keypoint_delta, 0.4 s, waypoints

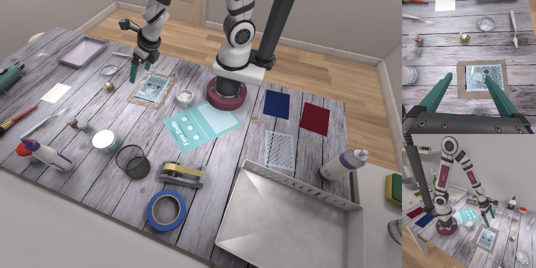R -220 459 548, -43 89 12, 43 9 90, 80. Camera 584, 2 85 52, 100 -2 0

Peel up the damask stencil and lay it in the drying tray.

R502534534492504563533483538
